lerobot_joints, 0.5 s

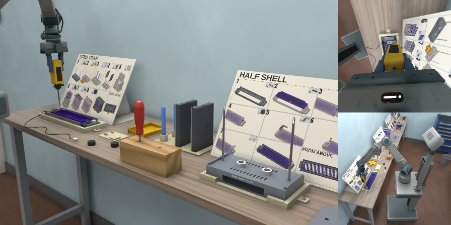R joints -141 -43 -124 107 -45 55 142, 551 6 218, 0 -1 -100, 97 -26 0, 42. Torso joints 590. Base. Camera -664 -1145 442, 87 42 -26, 43 -90 -1
{"j1.pos": -140.7, "j2.pos": -43.3, "j3.pos": -124.3, "j4.pos": 106.7, "j5.pos": -44.7, "j6.pos": 55.0, "j7.pos": 142.3, "grip.pos": 38, "t1.pos": 590.1, "forward.pos": 0.0, "left.pos": 0.0, "turn_left.pos": 0.0}

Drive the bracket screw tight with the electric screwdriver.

{"j1.pos": -141.3, "j2.pos": -44.2, "j3.pos": -125.2, "j4.pos": 106.8, "j5.pos": -45.6, "j6.pos": 54.2, "j7.pos": 142.9, "grip.pos": 29, "t1.pos": 590.0, "forward.pos": 0.0, "left.pos": 0.0, "turn_left.pos": 0.0}
